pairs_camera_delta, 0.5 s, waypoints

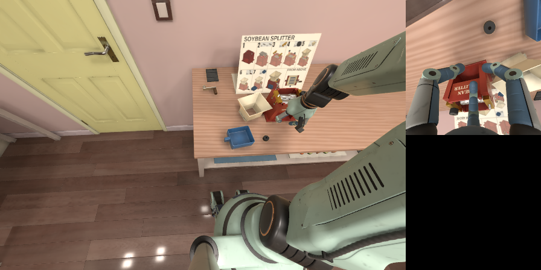R 371 -72 602, 8 27 96, -68 -69 25, 38, tips 0 -27 146, 24 13 146, -23 14 146. Base. Camera 620, 0 -46 -89

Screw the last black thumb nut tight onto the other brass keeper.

position x=-55 y=+60 z=+19 rotation rx=-12.1 ry=-13.0 rz=-21.5 grip=+1 thumb thumb_x=+0 thumb_y=+0 thumb_z=+0 index index_x=+0 index_y=+0 index_z=+0 middle middle_x=+0 middle_y=+0 middle_z=+0 | base forward=+0 left=+0 turn_left=+0.0
